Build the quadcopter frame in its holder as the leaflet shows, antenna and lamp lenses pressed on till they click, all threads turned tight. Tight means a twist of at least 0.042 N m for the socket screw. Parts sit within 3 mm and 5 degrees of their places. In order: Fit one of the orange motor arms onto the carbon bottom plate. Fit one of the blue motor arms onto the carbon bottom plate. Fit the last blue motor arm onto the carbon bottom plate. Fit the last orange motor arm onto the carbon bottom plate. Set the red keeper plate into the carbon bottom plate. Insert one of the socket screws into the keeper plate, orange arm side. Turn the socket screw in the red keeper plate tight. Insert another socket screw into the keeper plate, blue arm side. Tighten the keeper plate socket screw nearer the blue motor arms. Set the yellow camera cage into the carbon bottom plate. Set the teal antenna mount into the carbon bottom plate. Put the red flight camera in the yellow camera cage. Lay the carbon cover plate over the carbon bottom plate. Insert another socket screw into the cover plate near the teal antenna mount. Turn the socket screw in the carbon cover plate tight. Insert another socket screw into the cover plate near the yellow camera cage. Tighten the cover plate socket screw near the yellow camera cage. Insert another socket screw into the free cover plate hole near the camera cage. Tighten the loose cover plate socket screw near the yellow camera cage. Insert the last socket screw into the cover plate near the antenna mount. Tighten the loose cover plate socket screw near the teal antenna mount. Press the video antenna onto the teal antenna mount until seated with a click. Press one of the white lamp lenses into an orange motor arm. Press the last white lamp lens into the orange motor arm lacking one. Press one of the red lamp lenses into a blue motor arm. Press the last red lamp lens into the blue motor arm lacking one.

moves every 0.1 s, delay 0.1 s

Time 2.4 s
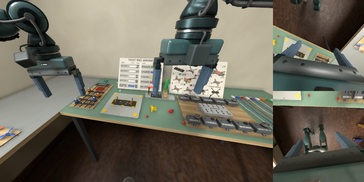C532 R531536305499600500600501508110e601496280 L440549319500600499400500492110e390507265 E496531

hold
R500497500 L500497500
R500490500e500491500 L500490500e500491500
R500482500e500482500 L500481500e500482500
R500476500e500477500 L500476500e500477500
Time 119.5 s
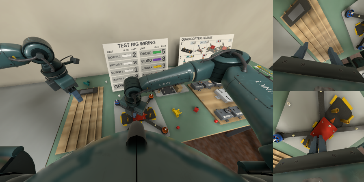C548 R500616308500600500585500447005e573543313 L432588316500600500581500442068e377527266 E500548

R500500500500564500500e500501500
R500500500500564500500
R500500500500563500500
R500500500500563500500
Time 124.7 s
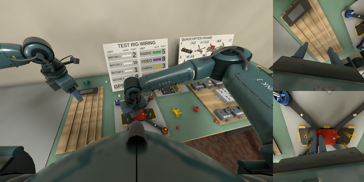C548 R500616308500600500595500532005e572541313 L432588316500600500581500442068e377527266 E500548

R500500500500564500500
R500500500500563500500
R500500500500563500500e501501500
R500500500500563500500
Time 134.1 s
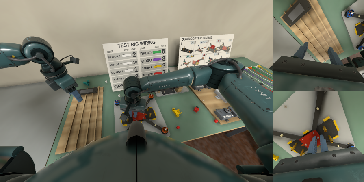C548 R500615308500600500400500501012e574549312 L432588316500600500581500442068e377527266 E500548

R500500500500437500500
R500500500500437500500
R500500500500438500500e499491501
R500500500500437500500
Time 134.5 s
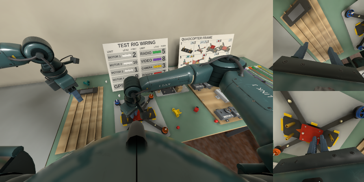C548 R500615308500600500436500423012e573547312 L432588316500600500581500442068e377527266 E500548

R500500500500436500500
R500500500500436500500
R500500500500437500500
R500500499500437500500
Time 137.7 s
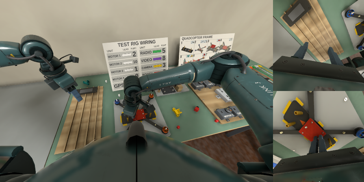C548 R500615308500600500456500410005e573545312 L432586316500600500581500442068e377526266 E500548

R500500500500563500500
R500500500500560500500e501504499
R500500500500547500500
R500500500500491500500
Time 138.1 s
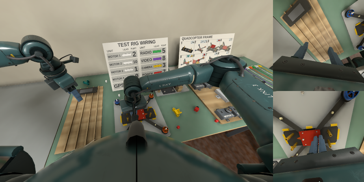C548 R500615308500600500403500476005e574548312 L432587316500600500581500442068e377527266 E500548

hold
hold
hold
hold
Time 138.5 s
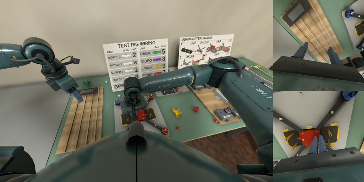C548 R500616308500600500405500468005e574548312 L432588316500600500581500442068e377527266 E500548

R500500500500516500500
R500500500500531500500
R500500500500497500500
hold
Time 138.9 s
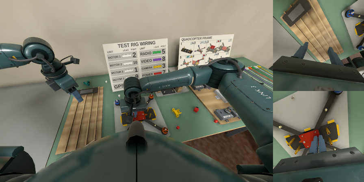C548 R500616308500600500400500491005e574549312 L432588316500600500581500442068e377527266 E500548

hold
hold
hold
R500500500500500500510
R500500500500500500509
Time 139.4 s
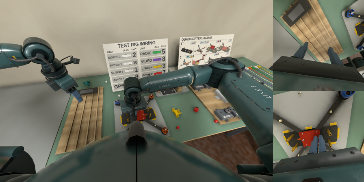C548 R500616308500600500404500473005e574549312 L432588316500600500581500442068e377527266 E500548

hold
hold
hold
R500497500
R500493500
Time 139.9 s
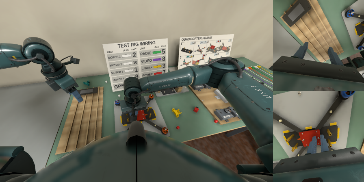C548 R500616308500600500404500473014e574549312 L432588316500600500581500442068e377527266 E500548

R501484500500499500500
R503476501500498500540
R518475503500486500540
R536480504500472500540
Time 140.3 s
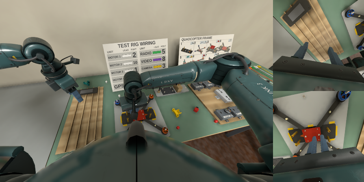C548 R501608308500600500405500470018e575545312 L432588316500600500581500442068e377527266 E500548

R551490505500461500540
R556499506500456500537
R558503507500454500500
R558504506500454500500
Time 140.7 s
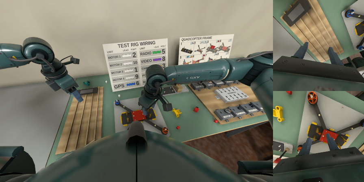C548 R522605311500600501435500424054e594541306 L432588316500600500581500442068e377527266 E500548

R559504506500453499500
R558504506500453499500e545496463
R556506506500454499500e541497461
R552508506500457500500e534499462
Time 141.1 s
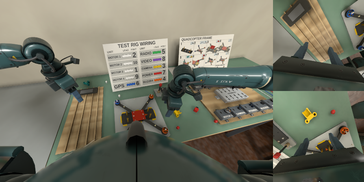C548 R546607313500600500496500400068e615541292 L432588316500600500581500442068e377527266 E500548

R537514504499470500500
R518518502500485499500
R505515500500495499500
hold
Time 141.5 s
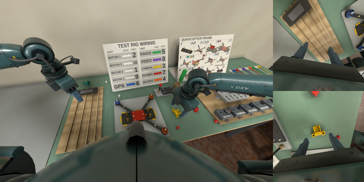C548 R559613314500600500531500405068e624542281 L432588316500600500581500442068e377527266 E500548

R500501501500500500500
hold
hold
hold
hold
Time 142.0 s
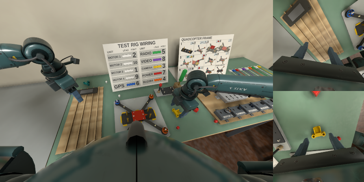C548 R559614315500600500531500405068e624542281 L432588316500600500581500442068e377527266 E500548

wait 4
R500508500
R500515500
R501517500
R500513500
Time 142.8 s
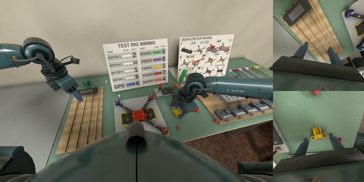C548 R559617315500600500531500405068e624544282 L432588316500600500581500442068e377527266 E500548

R500508500
R500503500
hold
R500499500500500500460
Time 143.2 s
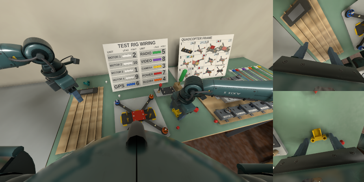C548 R559620315500600500531500405068e623545282 L432588316500600500581500442068e377527266 E500548

R500499500500500500460
R500500500500500500460
R500500500500500500460
R500500500500500500490
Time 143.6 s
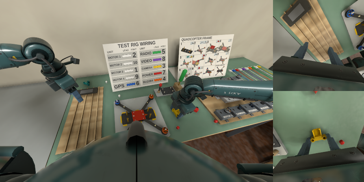C548 R559620315500600500532500405052e624545282 L432588316500600500581500442068e377527266 E500548

R500500500500500500490
R500500500500500500490
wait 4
R500496500
R500491500
R499482500
R495474500
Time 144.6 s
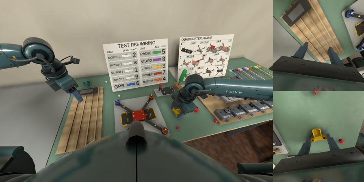C548 R559618315500600500531500405052e624545282 L432588316500600500581500442068e377527266 E500548

R480471499500502500500
R464475499500503500500e479488527
R450485498500504500500e466490537
R444495497500505500500
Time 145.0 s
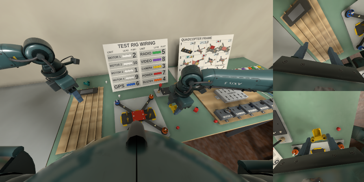C548 R549607314500600500529500404052e620541286 L432588316500600500581500442068e377527266 E500548

R444501496500505500500
R447501497500505500500
R458501497500504501500
R470500498
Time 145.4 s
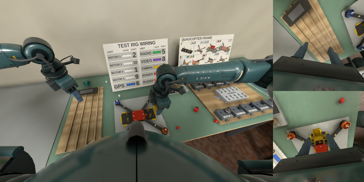C548 R527607313501600500522500402052e602540302 L432588316500600500581500442068e377527266 E500548

R485500499500501501500
R495500500
hold
hold
hold
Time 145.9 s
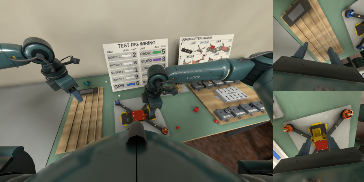C548 R521607313500600500520500402052e595541306 L432588316500600500581500442068e377527266 E500548

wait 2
R500502500
R501504499
R501505499
R500505500
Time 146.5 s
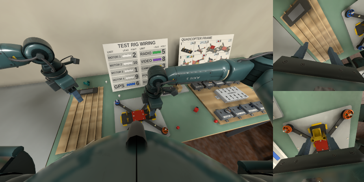C548 R521608312500600500520500402052e595542306 L432588316500600500581500442068e377527266 E500548

R500506500
R500506500
R500506500
R500506500
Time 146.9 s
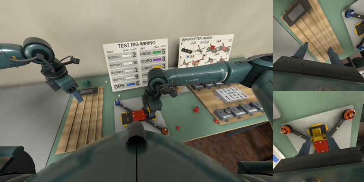C548 R521610312500600500520500402052e595543306 L432588316500600500581500442068e377527266 E500548

R500506500
R500506500
R500506500
R500506500
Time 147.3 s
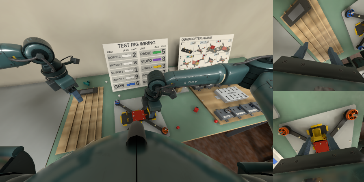C548 R521613312500600500520500402052e595544306 L432588316500600500581500442068e377527266 E500548

R500506500
R500506500
R500506500
R500506500
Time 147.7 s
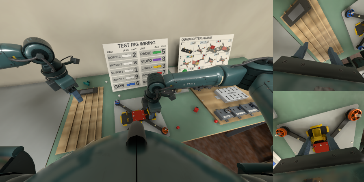C548 R521615312500600500520500402052e594546306 L432588316500600500581500442068e377527266 E500548

R500506499
R500506500
R500505500
R500500500
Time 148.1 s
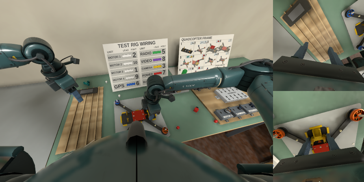C548 R521617312500600500520500402052e594547306 L432588316500600500581500442068e377527266 E500548

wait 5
R500500501500500500510 L500500501500498500500
L498502506500490500500
R500499500 L495505513500479500500
R500493500 L492507521500466500500
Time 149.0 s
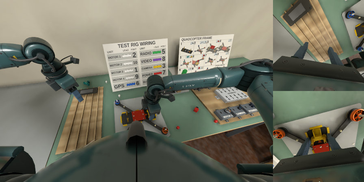C548 R521617312500600500520500402061e594547306 L432588317500600500585500447068e377527266 E500548

R500486500 L490508526500457500500
R503478501500501500500 L489509528500453499500e507496512
R510473501500503500500 L489510529500452499500
R528472502500509500500 L488510530501451500500
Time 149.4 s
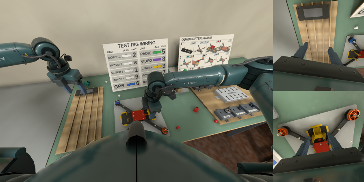C548 R521612312500600500520500402062e595544306 L428592327500600500600500500068e379527271 E500548

R546475504500514500500 L489510530500451501500
R555478505500518500500 L489509529500452500500
R557479505500519499500 L489509529501452500500
R558479505500519499500 L488510529501451500500e512498516
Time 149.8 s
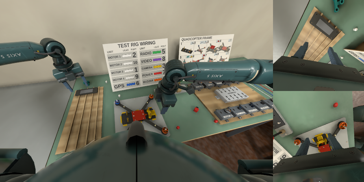C548 R537601314499600500502500400062e610539296 L423596339500600499577500564068e383527278 E500548

R558479505500518499500 L489510529500451500500
R557480505499518500500 L489508530500452500500
R553482505499517500500 L489509530500452500500
R542485504500513499500e517494469 L488510529501451500500
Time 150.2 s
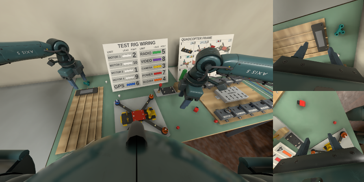C548 R564592316499600500473500404062e629537274 L418600353500600499508501600068e390528287 E500548

R529490503500509499500e510496480 L488510528501452500500
R515494502500505499500 L488510529500451500500
L489511530500451500500
L490513529501453500500
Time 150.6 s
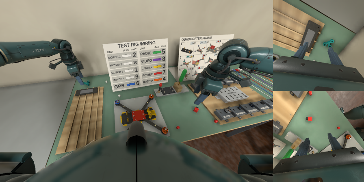C548 R575588317500600500462500408062e632535268 L414604364500600500450501586068e396530293 E500548

L490516525501459500500
L493520516500472500500
L497522507500488500500
L499515502
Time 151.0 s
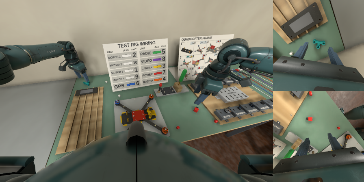C548 R575588317500600500462500408062e631535268 L410611374500600499411501546068e405537301 E500548

hold
L500500501501500501500
hold
L500500500500500500500
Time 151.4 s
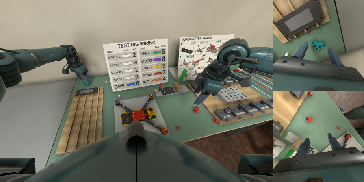C548 R575588317500600500462500408062e631535268 L410614374500600500410500543068e406539302 E500548

hold
hold
L500507499
L500514498
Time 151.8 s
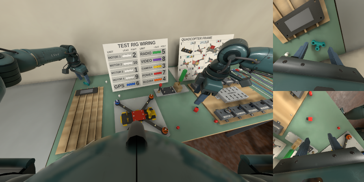C548 R575588317500600500462500408062e631535268 L410614374500600500410500543068e406539302 E500548

L500517498
L500514499
L500508500
hold
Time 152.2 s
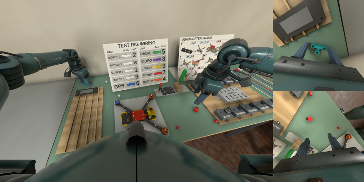C548 R575588317500600500462500408062e631535268 L410620373500600500410500543068e407542302 E500548

hold
L500500499500500500460
L500500500500500500460
L499500500500500500460
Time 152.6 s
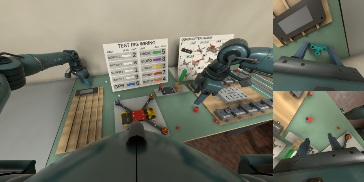C548 R575588317500600500462500408062e631535268 L410621373500600500410500543065e407542302 E500548

L500500500500500500460
L500500500500500500490
L500500500500500500490
L500500500500500500490
hold
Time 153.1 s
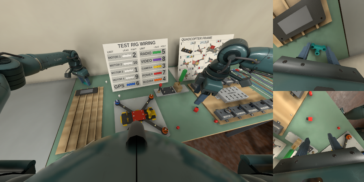C548 R575588317500600500462500408062e631535268 L410621374500600500410500543052e407542302 E500548

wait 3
L500496500
L500491500
L501479499
L503470497500504500500
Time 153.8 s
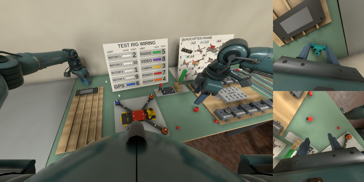C548 R575588317500600500462500408062e631535268 L410617373500600500410500543052e406540301 E500548

L513467489500519500500
L524471480500535500500e483473486
L532483473499545500500
L534493471499549500500
